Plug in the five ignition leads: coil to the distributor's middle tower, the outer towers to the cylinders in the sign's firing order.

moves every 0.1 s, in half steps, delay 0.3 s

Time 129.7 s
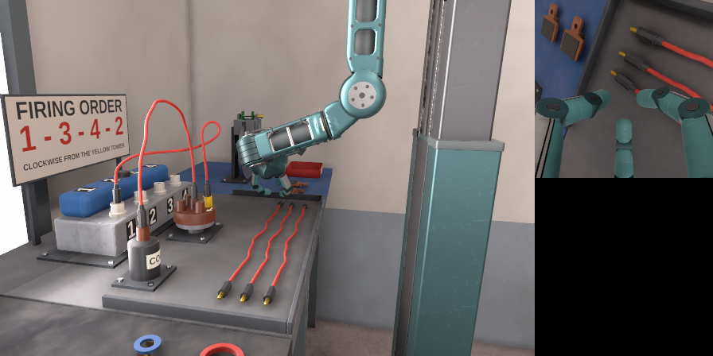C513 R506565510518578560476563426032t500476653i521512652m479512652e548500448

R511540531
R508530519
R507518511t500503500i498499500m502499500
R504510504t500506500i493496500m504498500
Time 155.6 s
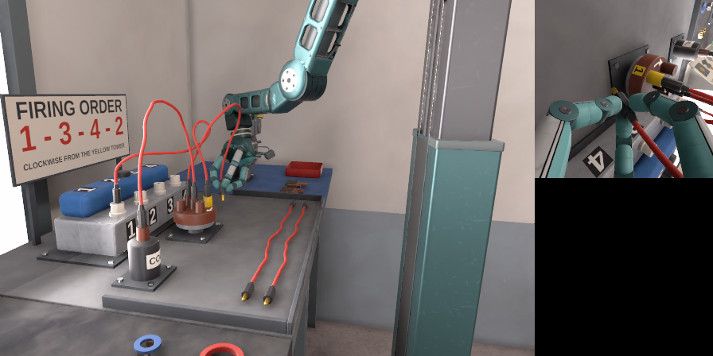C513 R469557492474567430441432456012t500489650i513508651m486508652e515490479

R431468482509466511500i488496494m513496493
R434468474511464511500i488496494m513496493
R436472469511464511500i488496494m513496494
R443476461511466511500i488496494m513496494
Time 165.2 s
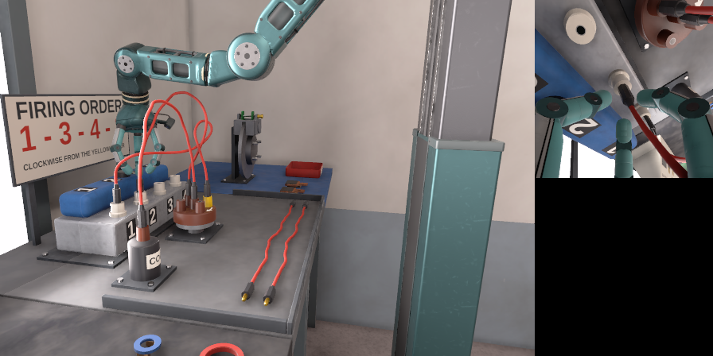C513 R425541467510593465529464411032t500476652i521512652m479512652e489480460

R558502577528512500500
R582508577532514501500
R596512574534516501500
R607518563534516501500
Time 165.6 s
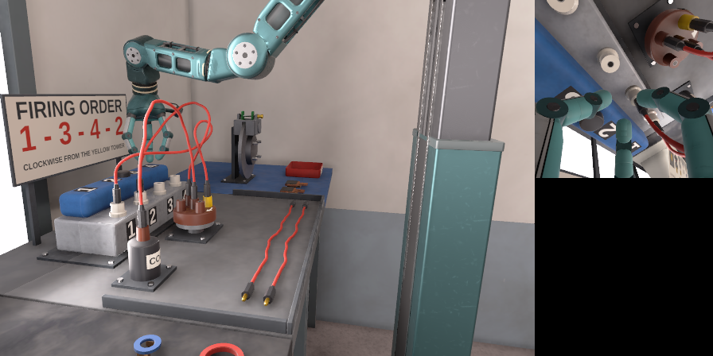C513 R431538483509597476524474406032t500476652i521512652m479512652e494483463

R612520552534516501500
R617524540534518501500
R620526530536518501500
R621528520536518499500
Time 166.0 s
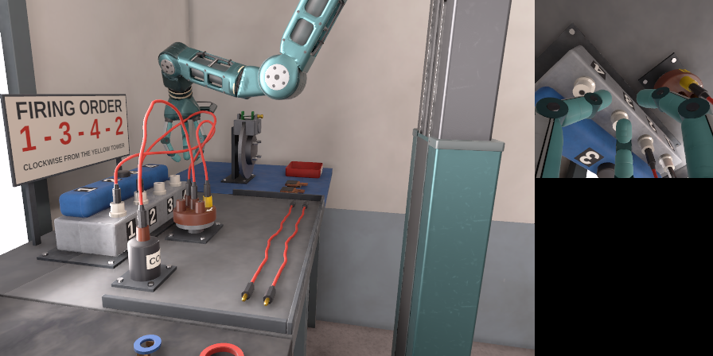C513 R453541498506600499513498401032t500476652i521512652m479512652e513494460

R621530514538520499500
R622534508538520499500
R622538504540520499500
R618544504540522499500
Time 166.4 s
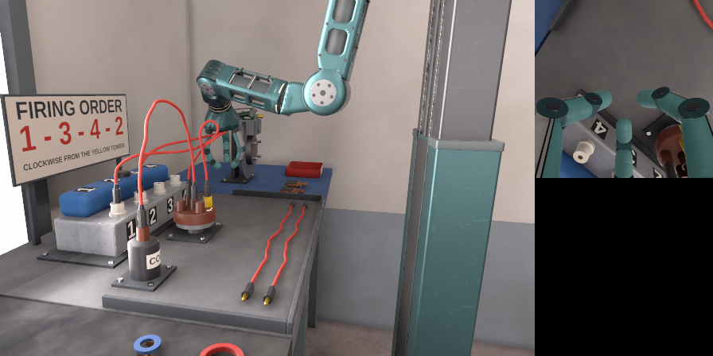C513 R478547503507597524499524403032t500476652i521512652m479512652e537500452

R614548504540524499500
R598550506534522499500
R576550508528518500500
R545544512518512500500
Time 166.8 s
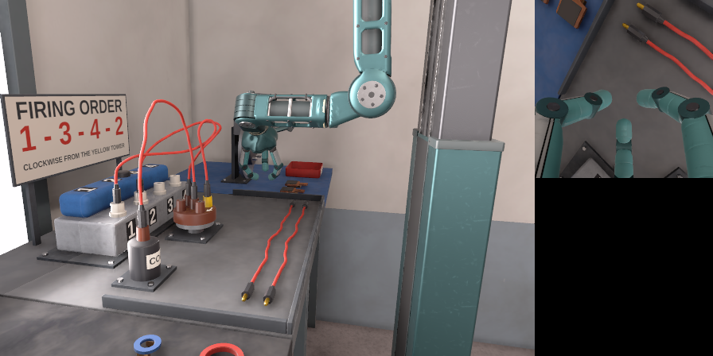C513 R504555505513586549484551415032t500476652i521512652m479512652e556499446

R523536510508508499500
R507520507502504500500
R502506502
hold
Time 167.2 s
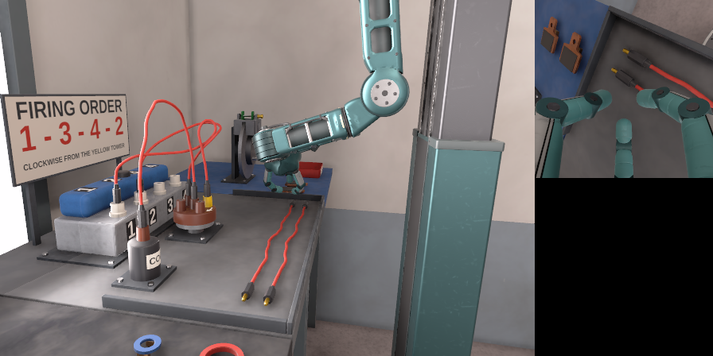C513 R515564508518578560477563426032t500476652i521512652m479512652e557499446

hold
R503512514
R508524529500498500500
R509528535
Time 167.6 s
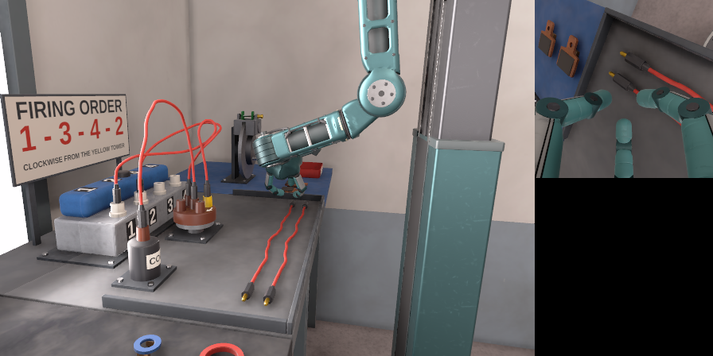C513 R516565508518578560476563426032t500476652i521512652m479512652e557499446

R509528533500498500500
R507532531500498500500
R508534527
R506528519
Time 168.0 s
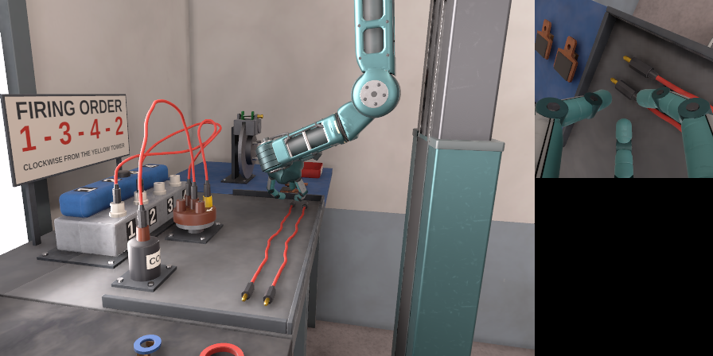C513 R517570515517578560477563425032t500476652i521512652m479512652e553499445

R503518512t500503500i498499500m502499500
R502510504t500505500i493496500m507496500
R502506502t500505500i492495500m504498500
Rt500505500i497498500m504498500
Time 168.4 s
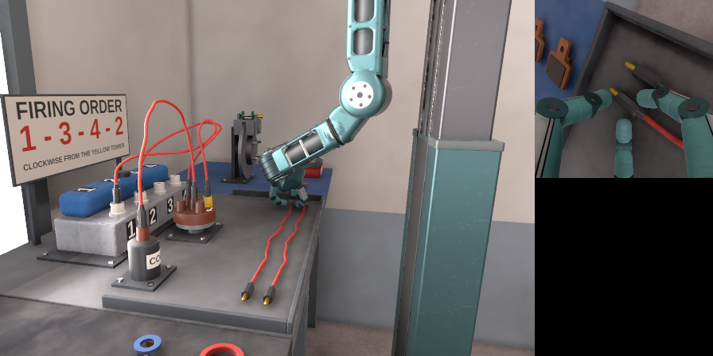C513 R519576519517578560478563425031t500477652i521512652m479512652e549500446

R500504500t500505500i497498500m504498500
R500506500t500502499i498499499m503499499
Rt500503498i494496497m506497497
R500506500t500506496i490494494m510494494
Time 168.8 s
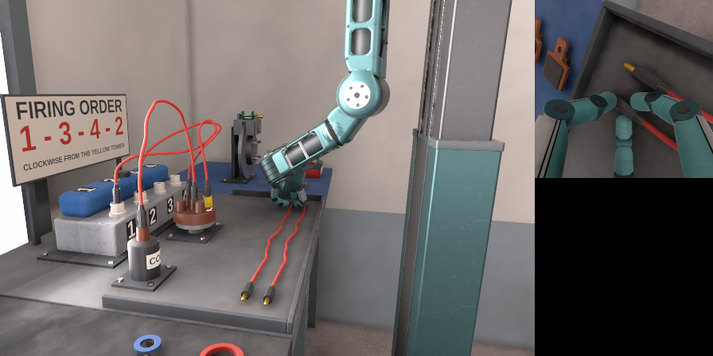C513 R519577519517578560478563425018t500484652i515509652m485509652e548500447

R500506500i489494494
Rm510494495
R502504498500500500500
R502498498t500502499
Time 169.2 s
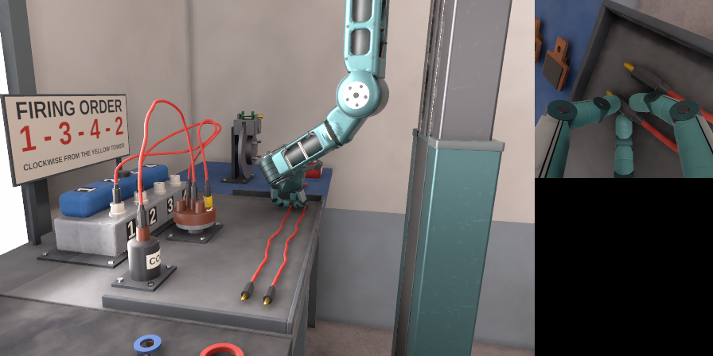C513 R519577519517578561478563426012t500488649i513508651m486508651e548500447

R502488500
R500472500i489494495
R500462500m511494494
R500472498
Ri489495494m512494494
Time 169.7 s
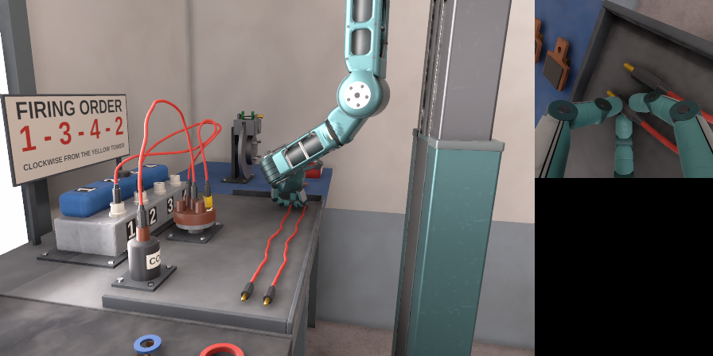C513 R519576519517578560478563425012t500489649i513508651m486508651e550500446

Ri489495494m512494494
Ri489495494m512494494
Rt500500501i489495494m512494494
Ri489495494m512494494
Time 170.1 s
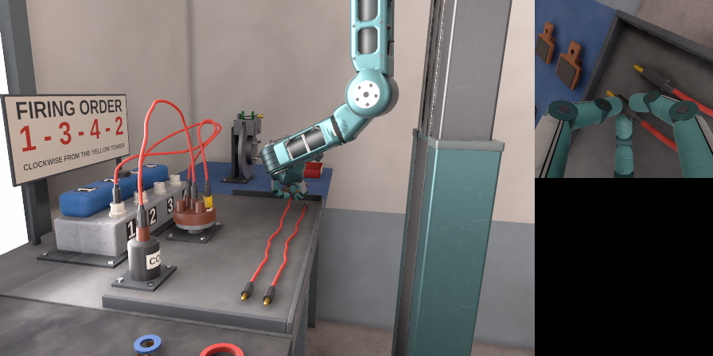C513 R519571519517578560477563425012t500489649i513508651m486508651e552499445

Ri488495494m512495494
R500498500i488495494m512495494
R492480499496502502500t500500499i488495494m512495493
R482458498490504505500i488496494m512495493
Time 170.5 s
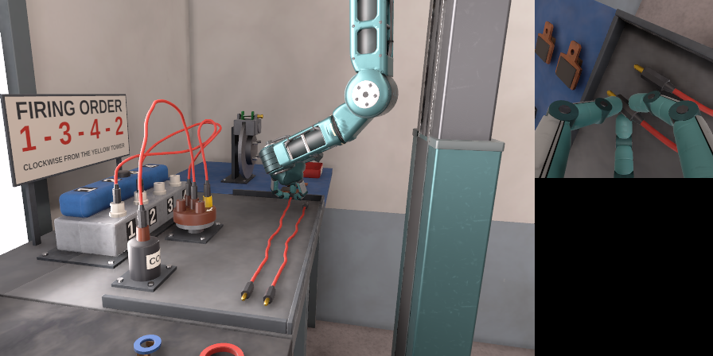C513 R519571519517578560478563426012t500489650i513508651m486508651e552499445

R466448495479506512500i488496494m512495494
R452448494472508518500i488496494m512495494
R441454491468508519500t500500501i488496494m512495494
R437458491468508519500i488496494m512495494
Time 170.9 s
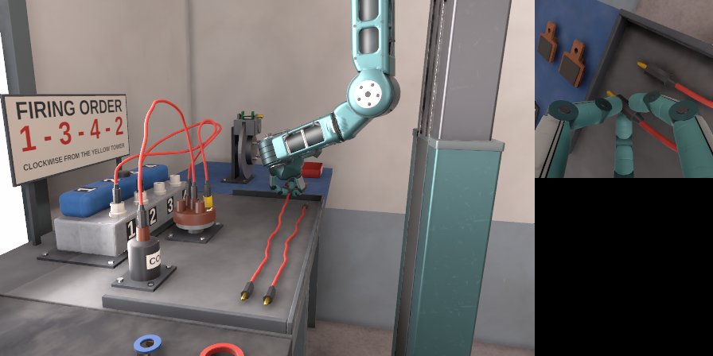C513 R516566519516581556474558423012t500489649i513508651m486508651e554499444

R433462488468508519500i488496494m513495494
R433464486468508519500i488496494m513495494
R431468482466510517500i488496494m513495494
R429470480466510517500i487496494m513495494
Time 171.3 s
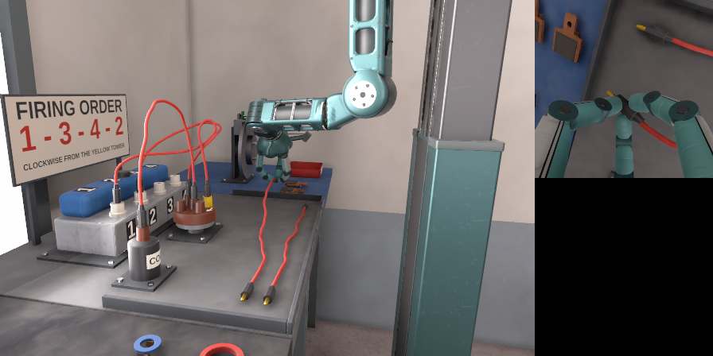C513 R503556516506593535463535414012t500489650i513508651m486508651e548500447

R427470480467510515500i487496494m513495494
R425472480465510515500i487497494m513496493
R422474477465510515500i487497494m513496493
R420474477467510515500i487497494m513496493
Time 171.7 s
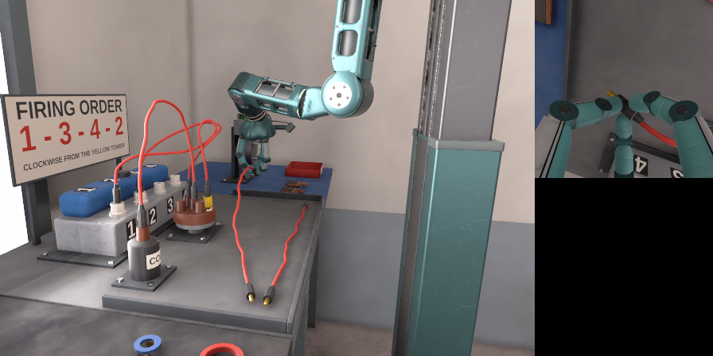C513 R488550511496599512454509412012t500489650i513508651m486508652e536500454

R420476477467512515500t500499500i487497493m513496493
R420478477466512517500i487497493m513496493
R422480477466512517500i487497494m513496493
R422482475466512517500i487497494m513496493
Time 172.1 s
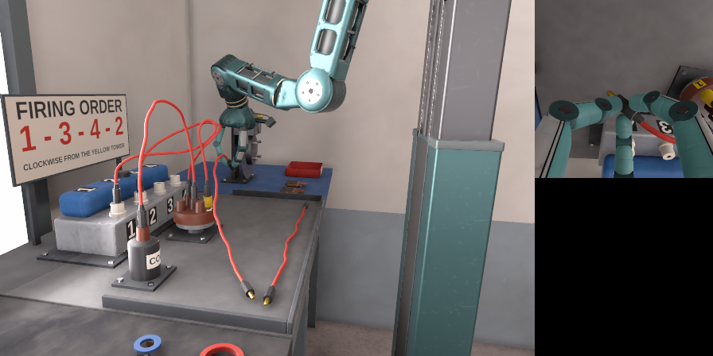C513 R471544506485598488448482416012t500489650i513508651m486508651e523497463

R426488472468512517500i487497494m513496493
R432492468468512519500i487497494m513496493
R439494465468512519500i487497494m513496494
R443496463468512519500i487497494m513496494
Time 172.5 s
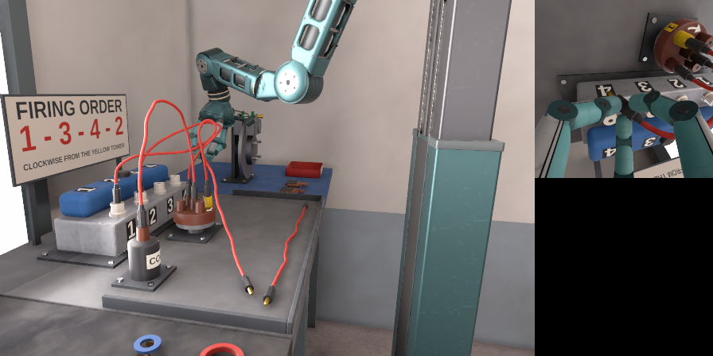C513 R454540500472590467445457429012t500488650i513508651m486508651e514492470

R447502459468512519500t500503499i489494495m511494495
R454510456468512517500
R465516463477508514500t500503499
R478520474487504509500t500502499m512493494
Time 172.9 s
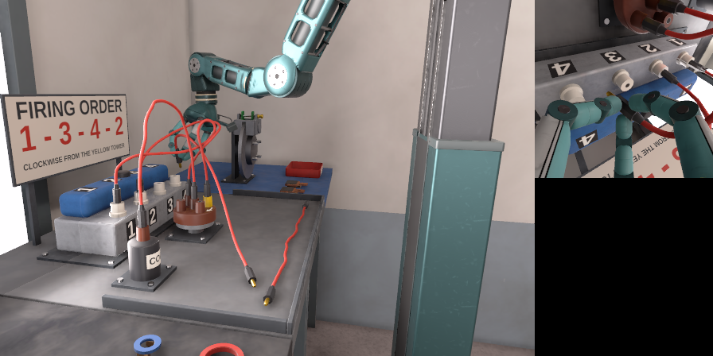C513 R441539491457576451447435446012t500488650i513508651m486508651e510490473

R491516487
hold
hold
hold
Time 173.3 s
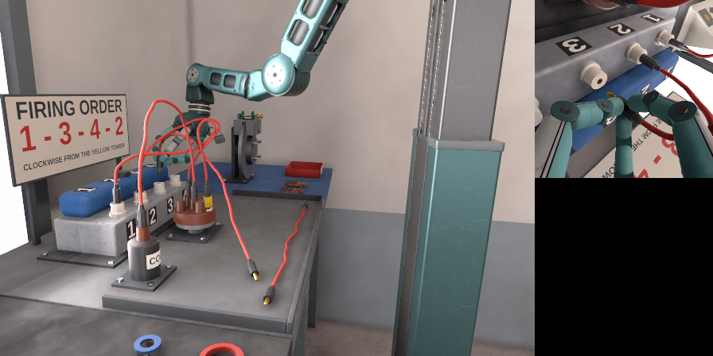C513 R434542484448564443450423459011t500491649i512507651m485508652e510490472

R500510500498500496500
R500518500497500492500
R500518502
R500516500
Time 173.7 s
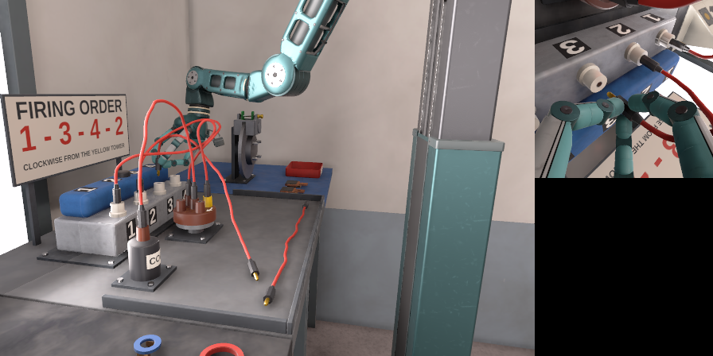C513 R434543484448564443450423459010t500491648i512507651m485508652e509489473

R500512500
R500510500
R500508500
R500506500502502498500i489494494
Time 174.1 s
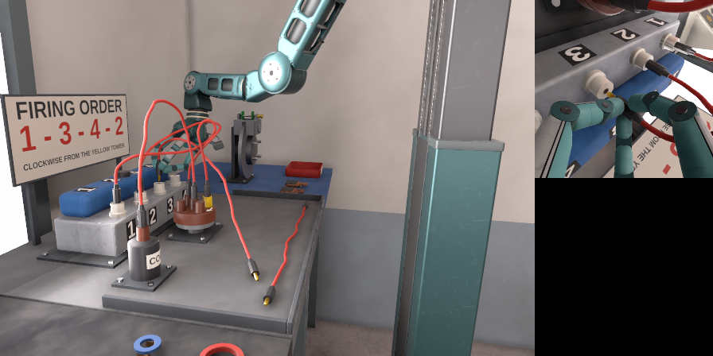C513 R434547484450565442448425460010t500491648i512507651m485508652e508488474

R500500500511502491500
R500498500519500484500
R498498498524500480500
R498498498524500478500
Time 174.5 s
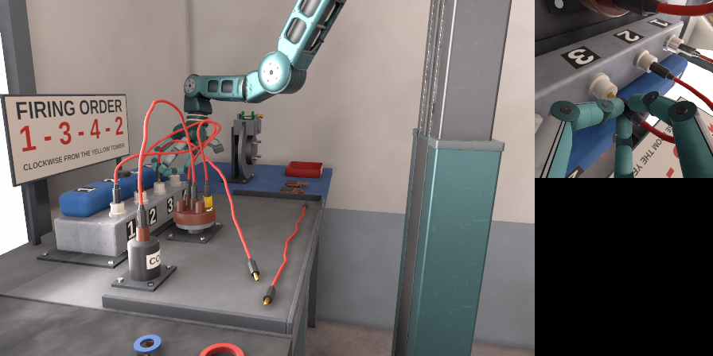C513 R434548484451566443447426460010t500491648i512507651m485508652e507488473

R498496498524500480500
R496498498524500480500
R496498496524500480500
R498498496522500480500t500501500
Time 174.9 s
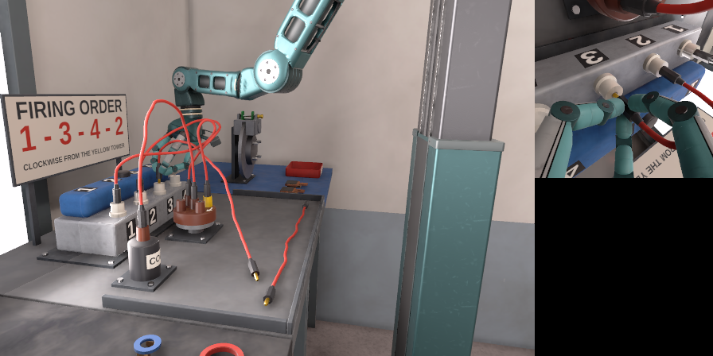C513 R434548484461581456437442448010t500492648i512507651m485508652e503487470

R498500498513500487500
hold
Rm513493494
hold
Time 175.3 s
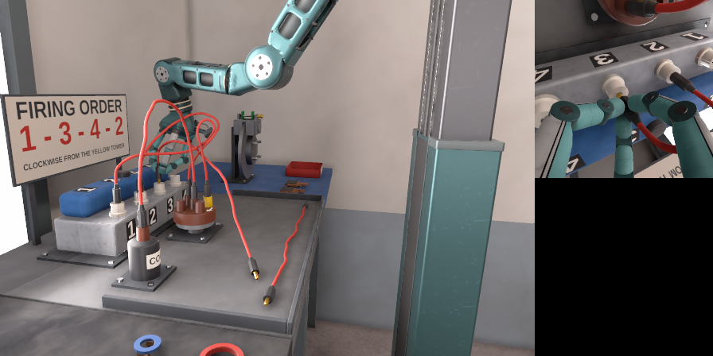C513 R434547484473591470431460440009t500492648i512507651m485508652e499485467

Rt500501500i488493494m514492493
Rt500506497i482489489m520488488
Rt500508496i479488487m522487486
Rt500507496i479488486m523487486
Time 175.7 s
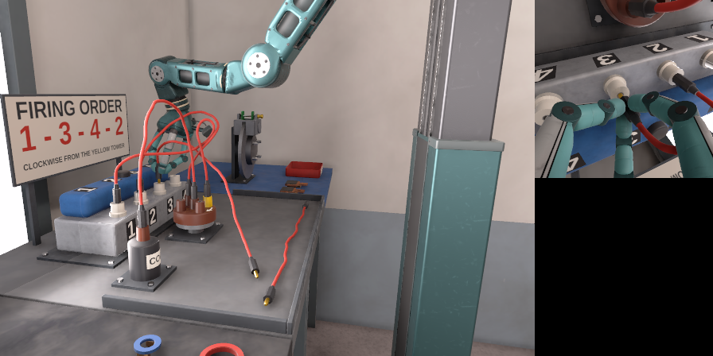C513 R434547484473592471430461440009t500493648i512507651m486508652e498485467

Ri479488486
R502508500
R502512500
R502516500500500498500
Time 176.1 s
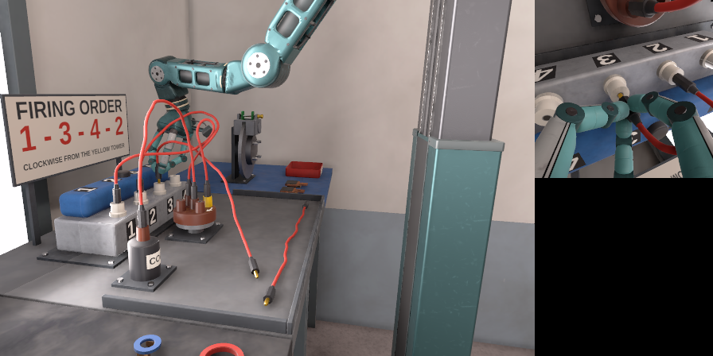C513 R434547484473592471430461440005t500498646i512507651m486508652e499485467

R500520500
hold
hold
hold
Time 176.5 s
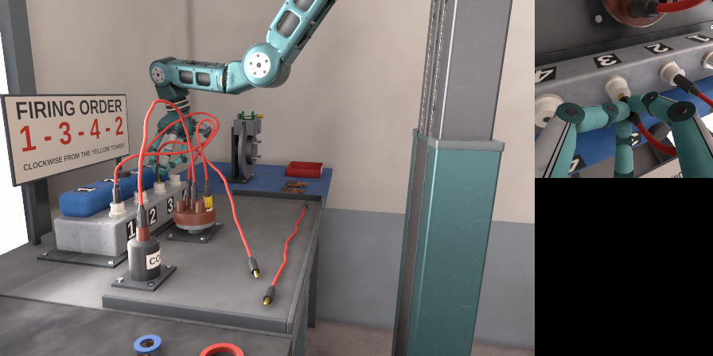C513 R434548484474592471430461440004t500498646i512507651m486508652e498485467

R500506500t500507496i474485482m528484481
R500502500t500512492i469482475m533481474
R500500500t500504496i477487483m525485482
R500498500t500489504i494497496m508495495
Rt500479507i507504501m495503500
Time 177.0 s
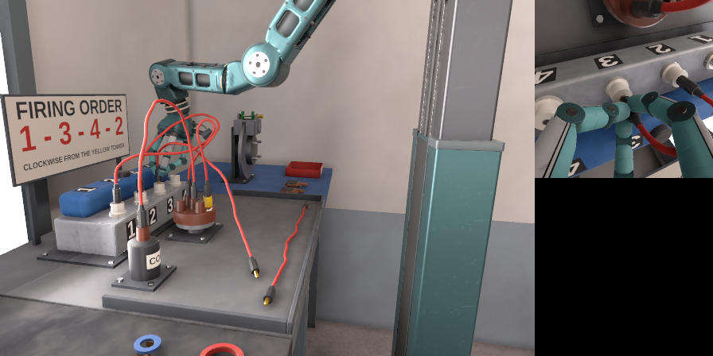C513 R434549484474592471430461440003t500499645i511506651m487508652e498485467

R500496500502498500500t500478508i509505502m493504501
R494488498506492499500t500487504i509505502m493504501
R491482493512486497500i507504501
R489480491516482495500i505503500m499501500
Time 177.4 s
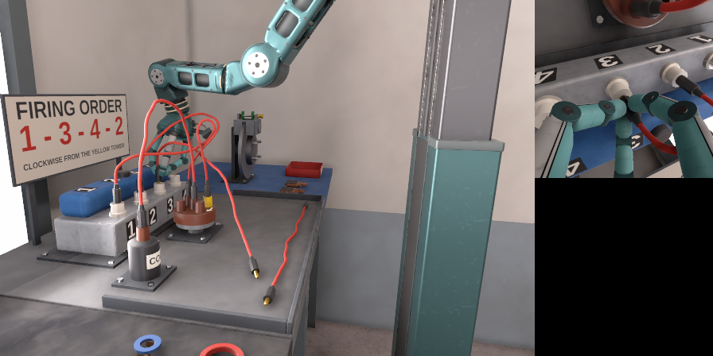C513 R434549484474592471430461440017t500485650i515508651m484509651e498485467

R491482491514482495500t500504500i499499500m503498500
R495490494508488497500t500506500i491495500m508495500
Rt500506500i490494500m509495500
R500502500t500506500i495497500m505497500
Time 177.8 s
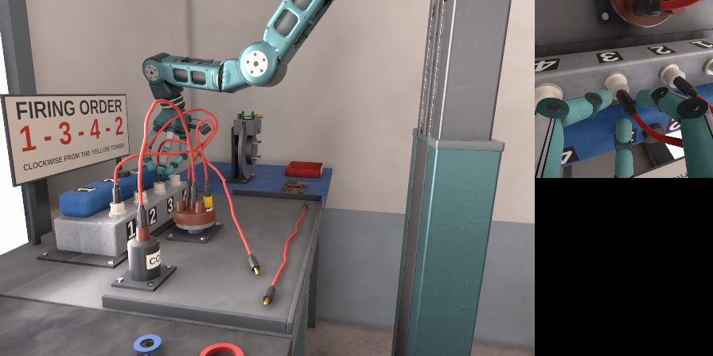C513 R432546484479595477436469430032t500476653i522513652m479512652e496484464

Ri498499499
R498504500t500511495i488493493m512493493
Rt500502500i498499500m502499500
R500504500502500500500t500504498i494497497m506497497
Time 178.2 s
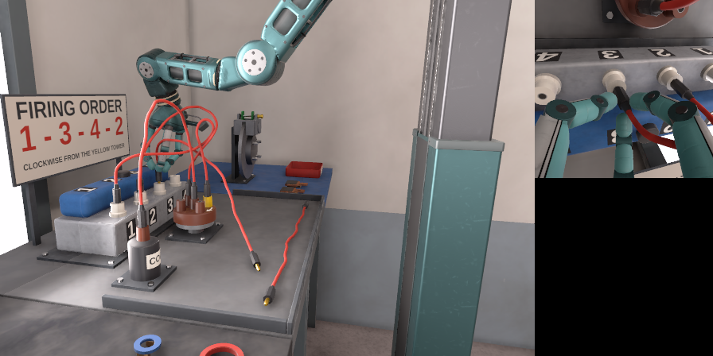C513 R432545483481596478439471427014t500484653i514508653m487507653e495484464

Rt500504498
R502512500m506496497
R502520502i494497497
R504526502
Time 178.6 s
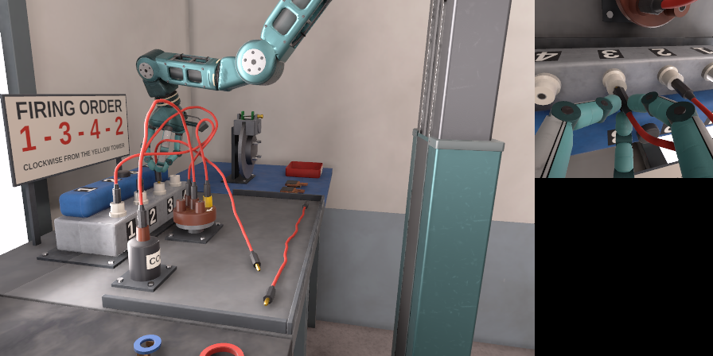C513 R432545483481596479439471426008t500488652i511507651m489506652e496484464

R504530502t500503499
R504534500
R504538500
R504540498i494497499
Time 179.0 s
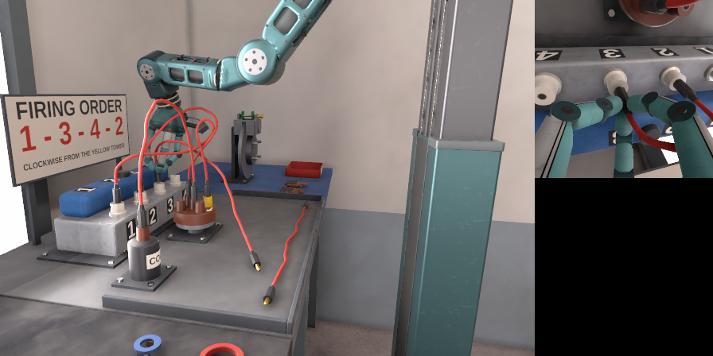C513 R432546483479595479439470426008t500489651i511507650m489506651e495484464

R502536498
hold
hold
R500518500
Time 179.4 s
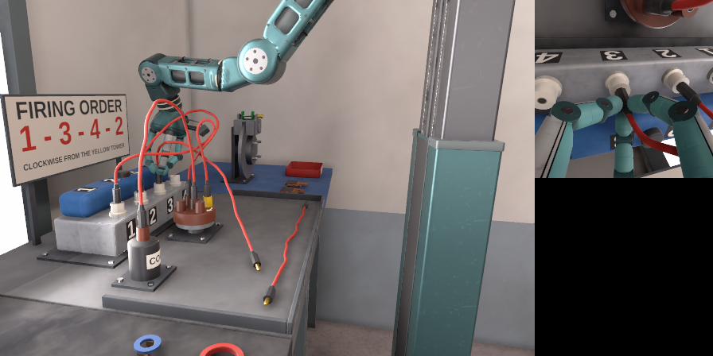C513 R432547484479595479439470426008t500489651i512507650m489506651e495484464

R500502500
R498498500
R498498500
Rt500500499i498499498m502499498
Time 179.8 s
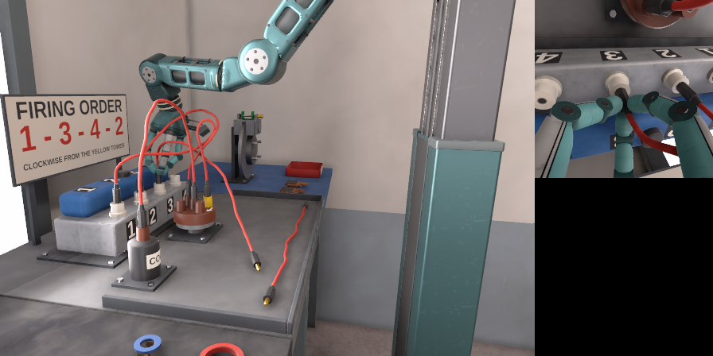C513 R432547484479595478439470426008t500489651i512507651m489506651e496484464

R500498500t500493500i504502500m495503500
Rt500488501i508505501m490506501
Ri509505501m490506501
Ri508505501
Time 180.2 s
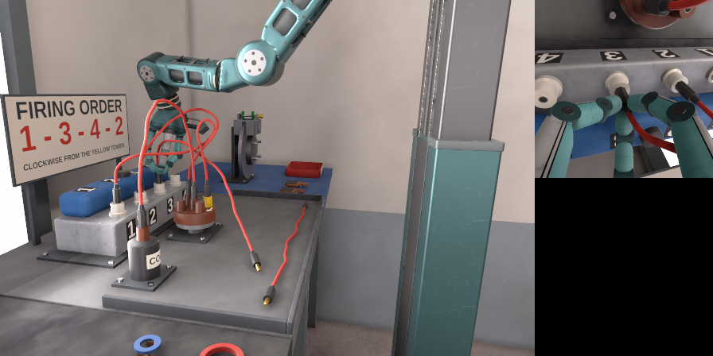C513 R432547484481596479439471426009t500488651i512507651m489506651e496484464

R500500500m497501500
Ri504502500
R502498500i503501500
R504494502498500502500
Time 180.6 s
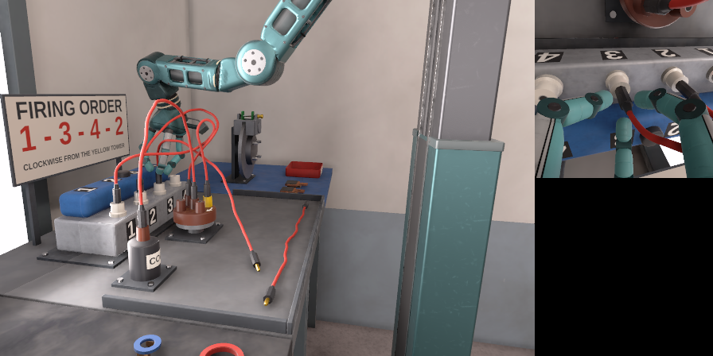C513 R432547484481596479439471426031t500477652i521512652m479512652e496484464

R509490509496500504500i501500501
R520474524491500507500i500500501
R533462537487502511500
R542472548489508511500i499499500
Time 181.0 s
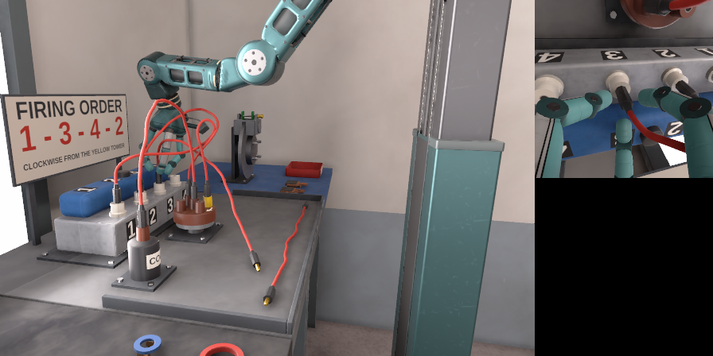C513 R432546484480595478439470427033t500476652i523513652m479512652e497485464

R550492554493518507500i498499499
R559512557496532504500
R570526554496544504500
R583534541496554502500i499499500
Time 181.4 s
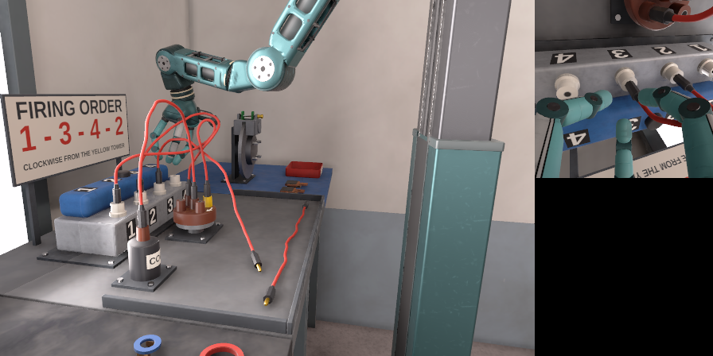C513 R439540492472592472439461432033t500476652i523513653m479512652e505488469

R594536526498558500500
R602542507500560498500
R605550487502560496500
R603556467504558496500
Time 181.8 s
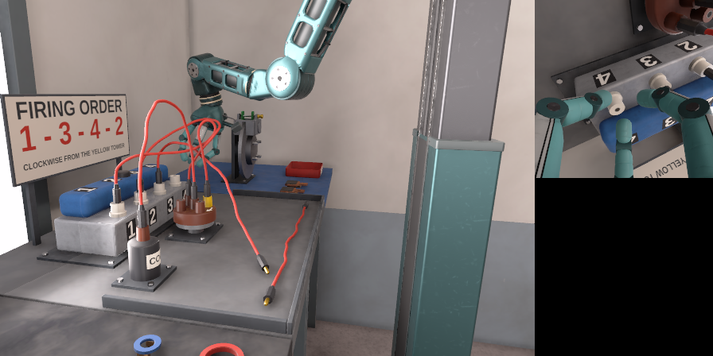C513 R455545503462590480420457457032t500476652i521512652m479512652e518494468

R599556450506558495500
R592554437506558495500
R584548429506560495500
R575542424505560492500
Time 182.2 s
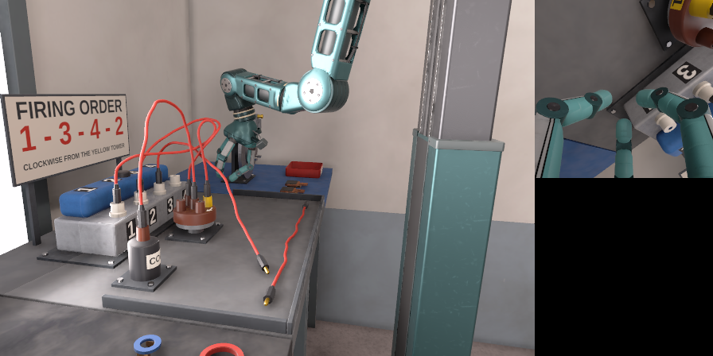C513 R476556500459591500409459494031t500476652i521512652m479512652e537500455

R565536421499560492500
R553530418495558490500
R545522416493558487500
R538514411491558485500
